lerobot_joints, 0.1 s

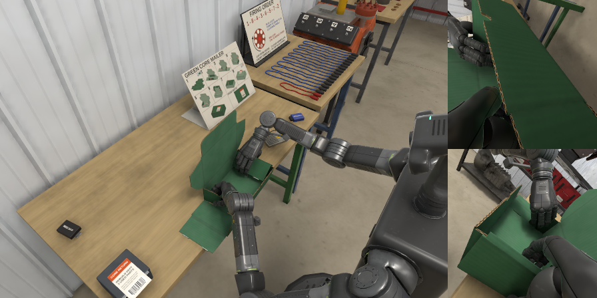R joints 59 16 -25 53 77 -91 -79, 587 -129 826, 4 19 -98, -5 98 19, 52, tips 15 15 124, 21 82 126, 4 82 126, -13 86 122, -28 78 109. L joints 45 22 -44 97 29 -63 -42, 593 85 824, 62 27 -74, -29 95 10, 0, tips 14 -38 124, 21 -49 125, 3 -50 125, -13 -49 122, -28 -48 109. Torso joints 247. Base. Camera 151 605 1796, 43 -56 -71, -79 -61 0
{"right_j1.pos": 59.2, "right_j2.pos": 16.3, "right_j3.pos": -25.3, "right_j4.pos": 53.3, "right_j5.pos": 77.2, "right_j6.pos": -90.9, "right_j7.pos": -78.6, "right_grip.pos": 54, "right_thumb_x.pos": 14.8, "right_thumb_y.pos": 14.9, "right_thumb_z.pos": 124.3, "right_index_x.pos": 21.1, "right_index_y.pos": 82.3, "right_index_z.pos": 125.6, "right_middle_x.pos": 4.0, "right_middle_y.pos": 82.1, "right_middle_z.pos": 125.8, "right_ring_x.pos": -13.0, "right_ring_y.pos": 86.1, "right_ring_z.pos": 121.7, "right_little_x.pos": -27.9, "right_little_y.pos": 77.5, "right_little_z.pos": 109.1, "left_j1.pos": 44.8, "left_j2.pos": 22.5, "left_j3.pos": -44.0, "left_j4.pos": 96.9, "left_j5.pos": 28.6, "left_j6.pos": -62.9, "left_j7.pos": -41.7, "left_grip.pos": 0, "left_thumb_x.pos": 14.3, "left_thumb_y.pos": -37.8, "left_thumb_z.pos": 123.9, "left_index_x.pos": 21.1, "left_index_y.pos": -49.3, "left_index_z.pos": 125.2, "left_middle_x.pos": 3.4, "left_middle_y.pos": -50.1, "left_middle_z.pos": 124.7, "left_ring_x.pos": -12.9, "left_ring_y.pos": -49.3, "left_ring_z.pos": 121.9, "left_little_x.pos": -27.6, "left_little_y.pos": -48.3, "left_little_z.pos": 108.9, "t1.pos": 247.3, "forward.pos": 0.0, "left.pos": 0.0, "turn_left.pos": 0.0}

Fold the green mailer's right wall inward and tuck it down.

{"right_j1.pos": 59.1, "right_j2.pos": 16.6, "right_j3.pos": -25.6, "right_j4.pos": 53.4, "right_j5.pos": 76.6, "right_j6.pos": -91.0, "right_j7.pos": -78.0, "right_grip.pos": 38, "right_thumb_x.pos": 15.8, "right_thumb_y.pos": 25.9, "right_thumb_z.pos": 123.3, "right_index_x.pos": 21.1, "right_index_y.pos": 72.8, "right_index_z.pos": 124.6, "right_middle_x.pos": 3.6, "right_middle_y.pos": 77.2, "right_middle_z.pos": 124.7, "right_ring_x.pos": -12.2, "right_ring_y.pos": 81.1, "right_ring_z.pos": 121.5, "right_little_x.pos": -27.6, "right_little_y.pos": 75.9, "right_little_z.pos": 109.3, "left_j1.pos": 44.6, "left_j2.pos": 22.6, "left_j3.pos": -43.9, "left_j4.pos": 96.6, "left_j5.pos": 28.4, "left_j6.pos": -62.7, "left_j7.pos": -41.4, "left_grip.pos": 0, "left_thumb_x.pos": 20.2, "left_thumb_y.pos": -77.5, "left_thumb_z.pos": 101.2, "left_index_x.pos": 18.0, "left_index_y.pos": -26.4, "left_index_z.pos": 112.5, "left_middle_x.pos": 4.4, "left_middle_y.pos": -41.3, "left_middle_z.pos": 119.9, "left_ring_x.pos": -10.7, "left_ring_y.pos": -40.0, "left_ring_z.pos": 117.3, "left_little_x.pos": -27.1, "left_little_y.pos": -47.3, "left_little_z.pos": 108.5, "t1.pos": 247.4, "forward.pos": -0.1, "left.pos": 0.2, "turn_left.pos": 0.0}
